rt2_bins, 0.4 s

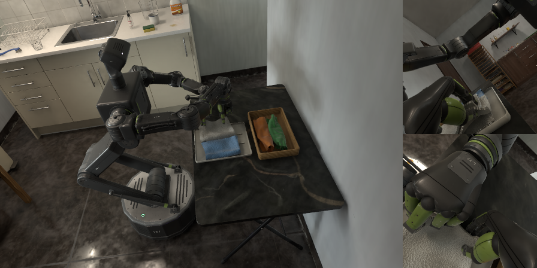R 501 8 48, 0 -57 -82, 0 82 -57, 14, tips 15 33 125, 24 63 126, 6 61 126, -10 40 66, -22 39 59. L 392 -2 57, -1 -73 -69, 0 69 -73, 2, tips 15 -36 126, 24 -52 126, 8 -53 127, -10 -43 56, -22 -41 51. Base. Camera 525 -1177 1029, -10 74 -66, 99 0 -15

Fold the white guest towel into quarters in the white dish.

0 128 131 127 128 128 128 255 128 133 127 128 122 127 128 122 127 128 128 128 128 128 128 128 128 128 128 128 128 255 128 128 128 128 128 128 128 128 128 128 128 128 128 128 128 128 128 128
